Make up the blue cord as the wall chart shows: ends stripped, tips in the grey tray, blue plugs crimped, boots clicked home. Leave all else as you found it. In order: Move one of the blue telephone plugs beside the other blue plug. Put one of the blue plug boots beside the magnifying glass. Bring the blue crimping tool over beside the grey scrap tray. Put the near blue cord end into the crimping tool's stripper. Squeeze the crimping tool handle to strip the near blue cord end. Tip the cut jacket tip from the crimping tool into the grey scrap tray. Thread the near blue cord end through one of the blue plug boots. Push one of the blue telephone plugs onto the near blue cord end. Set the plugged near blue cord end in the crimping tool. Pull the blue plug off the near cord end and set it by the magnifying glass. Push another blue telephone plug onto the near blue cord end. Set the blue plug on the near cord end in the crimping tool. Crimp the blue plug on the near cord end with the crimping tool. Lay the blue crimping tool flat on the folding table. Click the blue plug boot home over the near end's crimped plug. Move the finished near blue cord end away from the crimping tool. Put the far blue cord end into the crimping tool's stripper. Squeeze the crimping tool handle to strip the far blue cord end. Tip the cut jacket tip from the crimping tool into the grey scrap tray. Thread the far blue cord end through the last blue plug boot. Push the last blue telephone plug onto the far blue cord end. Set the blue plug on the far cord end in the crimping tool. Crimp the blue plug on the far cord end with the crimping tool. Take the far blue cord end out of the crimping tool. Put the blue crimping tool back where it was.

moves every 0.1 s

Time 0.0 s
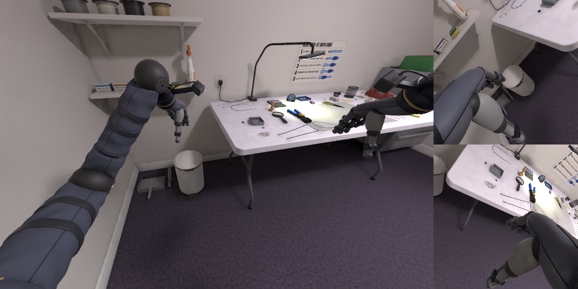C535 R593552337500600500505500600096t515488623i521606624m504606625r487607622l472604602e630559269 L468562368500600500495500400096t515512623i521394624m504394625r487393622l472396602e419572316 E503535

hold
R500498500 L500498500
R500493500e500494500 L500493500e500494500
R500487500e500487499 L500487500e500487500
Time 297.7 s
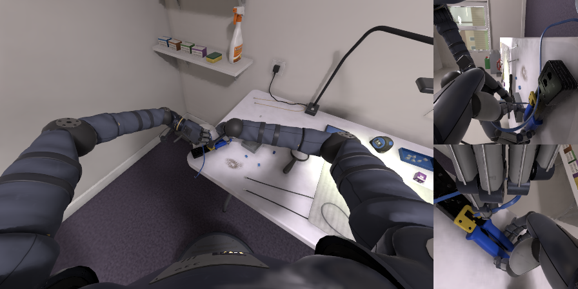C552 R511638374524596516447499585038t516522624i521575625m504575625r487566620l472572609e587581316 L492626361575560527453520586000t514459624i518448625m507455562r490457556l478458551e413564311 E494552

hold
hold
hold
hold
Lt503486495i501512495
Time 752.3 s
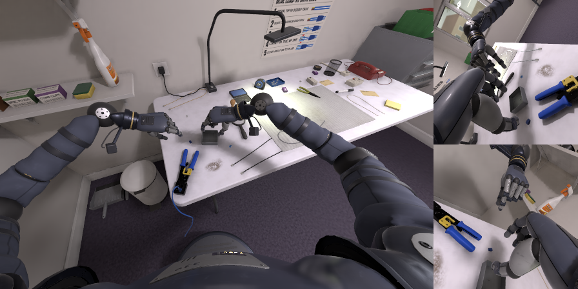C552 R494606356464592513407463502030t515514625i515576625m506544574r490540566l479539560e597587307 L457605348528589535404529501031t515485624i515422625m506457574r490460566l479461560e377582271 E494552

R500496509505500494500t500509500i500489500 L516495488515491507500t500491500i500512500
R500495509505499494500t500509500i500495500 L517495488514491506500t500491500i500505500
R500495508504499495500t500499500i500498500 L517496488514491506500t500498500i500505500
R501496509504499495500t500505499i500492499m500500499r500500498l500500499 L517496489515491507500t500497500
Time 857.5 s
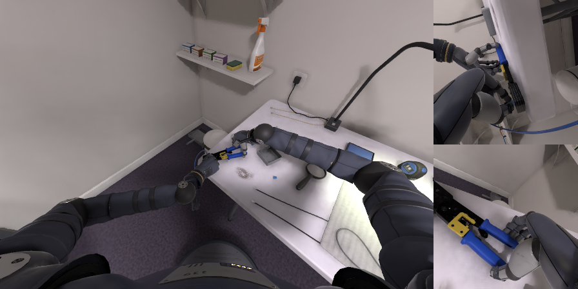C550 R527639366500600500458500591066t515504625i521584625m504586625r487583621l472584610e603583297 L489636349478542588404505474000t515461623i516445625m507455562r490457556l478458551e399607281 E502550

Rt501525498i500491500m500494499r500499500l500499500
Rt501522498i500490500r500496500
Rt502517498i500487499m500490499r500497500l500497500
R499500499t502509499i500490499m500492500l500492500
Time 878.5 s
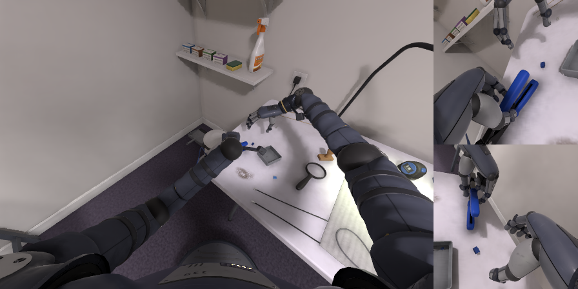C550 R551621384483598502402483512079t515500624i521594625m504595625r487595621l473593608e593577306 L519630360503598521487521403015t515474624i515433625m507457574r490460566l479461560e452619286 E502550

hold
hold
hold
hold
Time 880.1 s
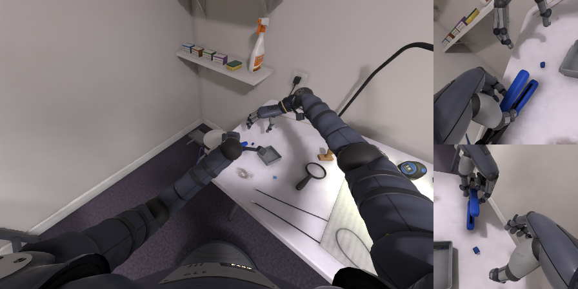C550 R551621384483598502402483512079t515500624i521594625m504595625r487595621l473593608e593577306 L519630360503598521487521403015t515474624i515433625m507457574r490460566l479461560e452619286 E502550

hold
hold
hold
hold
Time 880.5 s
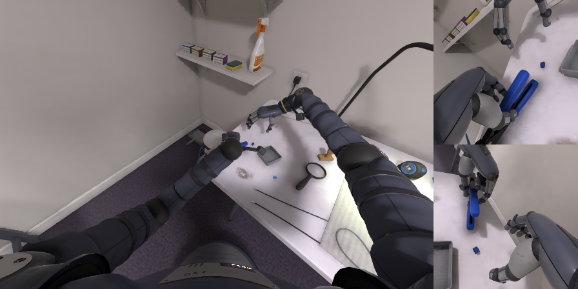C550 R551621384483598502402483512079t515500624i521594625m504595625r487595621l473593608e593577306 L519630360503598521487521403015t515474624i515433625m507457574r490460566l479461560e452619286 E502550

L499500502
L498500504
L497500505
L498500504
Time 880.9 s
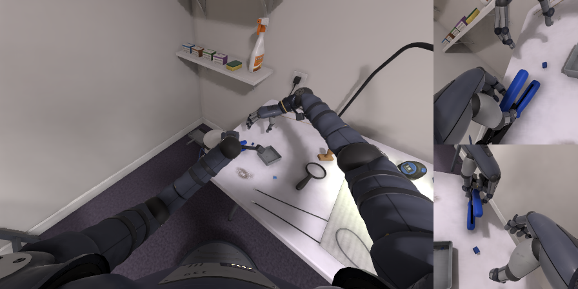C550 R551621384483598502402483512079t515500624i521594625m504595625r487595621l473593608e593577306 L519630362503598521487521403015t515474624i515433625m507457574r490460566l479461560e451619287 E502550

L499500502
hold
hold
hold
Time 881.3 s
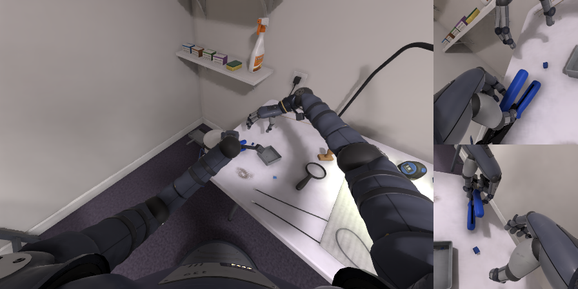C550 R551621384483598502402483512079t515500624i521594625m504595625r487595621l473593608e593577306 L519630362503598521487521403015t515474624i515433625m507457574r490460566l479461560e451619287 E502550

hold
hold
hold
hold
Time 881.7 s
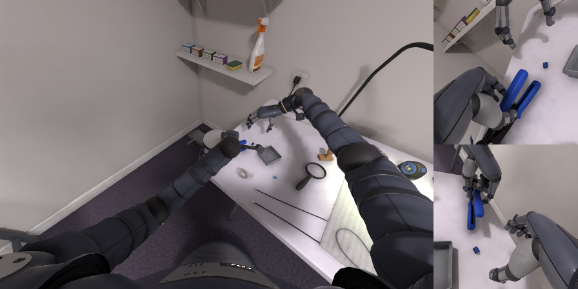C550 R551621384483598502402483512079t515500624i521594625m504595625r487595621l473593608e593577306 L519630362503598521487521403015t515474624i515433625m507457574r490460566l479461560e451619287 E502550

hold
hold
hold
hold
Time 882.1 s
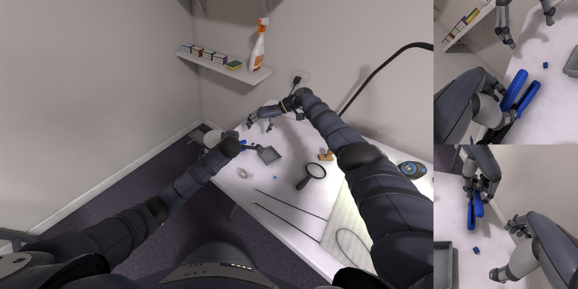C550 R551621384483598502402483512079t515500624i521594625m504595625r487595621l473593608e593577306 L518630362503598521487521403015t515474624i515433625m507457574r490460566l479461560e451619287 E502550

hold
hold
hold
Rt511506500i500493500m500492500r500492500l499499500
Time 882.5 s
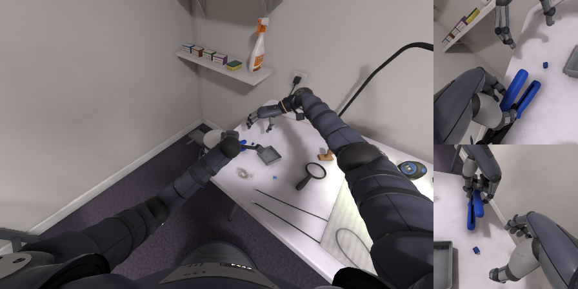C550 R551621384483598502402483512079t515500624i521594625m504594625r487595621l473593608e593577306 L518630362503598521487521403015t515474624i515433625m507457574r490460566l479461560e451619287 E502550

Rt515506500i500486501m499488501r499486500l495495502
Rt514504500i502494502m498494503r496491502l498487504
Rt512501499i502486499m499486498r498486499l498487503
Rt511500499i502486499m501486498r500486498l499487502
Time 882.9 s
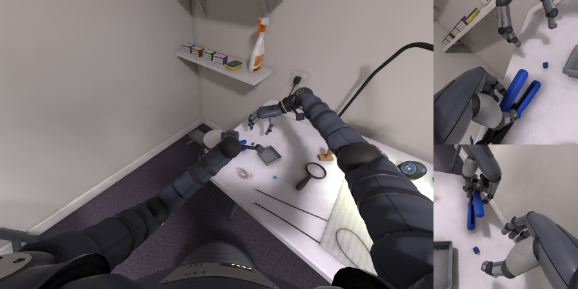C550 R551621384483598502402483512058t534505624i523577626m503578625r485577621l469578612e593577306 L519630362503598521487521403015t515474624i515433625m507457574r490460566l479461560e451619287 E502550

Rt510500498i501486498m502486497r501487498l500487501
Rt510500498i500486497m501487496r502487496l502487500
Rt510500497i499487496m500487495r502487496l504488499
Rt509500498i498487496m500488495r502488495l504488498
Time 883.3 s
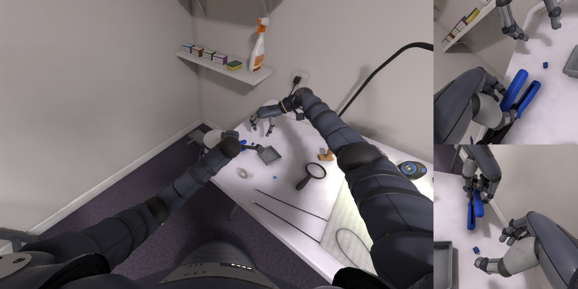C550 R551621384483598502402483512040t548505621i523559622m504561620r487560617l472561612e593577306 L519630362503598521487521403015t515474624i515433625m507457574r490460566l479461560e451619287 E502550

Rt509500498i498488495m500488494r501488494l504489498
Rt509501497i498488494m501489493r501489494l505489497
Rt509501496i499488493m501489492r501489493l505489496
Rt503500499i499490495m500491496r501491496l498504500
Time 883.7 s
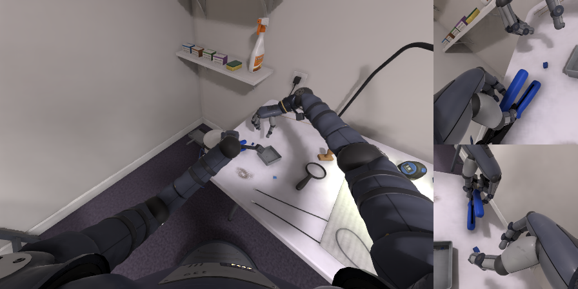C550 R551621384483598502402483512023t559506617i521543614m506546611r488545608l477547608e593577306 L519630362503598521487521403015t515474624i515433625m507457574r490460566l479461560e451619287 E502550

Rt509501496i498490492m499491491r502491492l501497498
Rt509501496i497491492m498491491r503491492l505490495
Rt509502496i498493494m499492491r503492491l506490495
Rt508501496i500496494m501493490r501492491l505491494
